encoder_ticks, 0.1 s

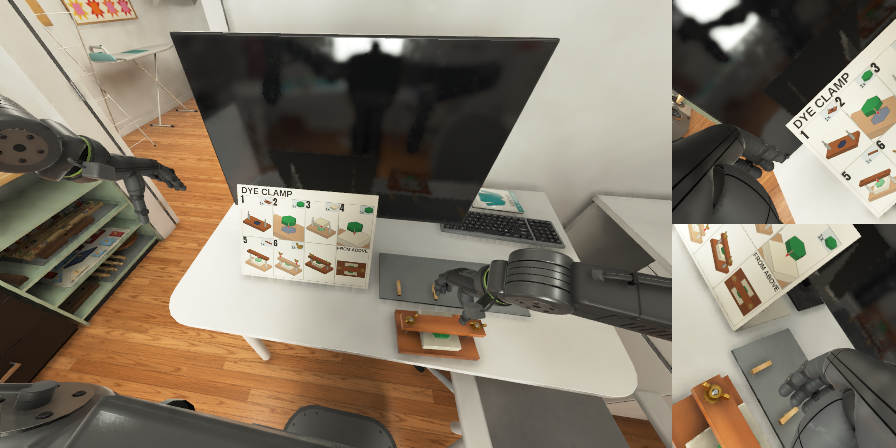R joints 101 68 -115 139 60 -61 55, 377 -188 206, -19 -9 -98, 89 40 -21, 60, tips 12 3 104, 18 76 105, 3 76 105, -10 76 102, -23 78 91. L joints 32 118 -26 125 99 -49 26, 403 401 382, 0 0 -100, -100 0 0, 81, tips 13 10 103, 18 -89 104, 3 -90 105, -11 -90 102, -24 -88 86. Torso joints 742. Base. Camera 132 15 664, 69 12 -72, 17 -99 0
3202,2817,736,3635,2734,1349,2677,60,12,3,104,18,76,105,3,76,105,-10,76,102,-23,78,91,2413,3393,1751,3470,3177,1486,2345,81,13,10,103,18,-89,104,3,-90,105,-11,-90,102,-24,-88,86,742,0,0,2048

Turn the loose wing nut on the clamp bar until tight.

3219,2952,730,3605,2804,1376,2494,60,12,3,104,18,76,105,3,76,105,-10,75,102,-23,77,91,2411,3392,1752,3469,3176,1486,2345,81,13,10,103,18,-89,104,3,-90,105,-11,-90,102,-24,-88,86,742,0,0,2048
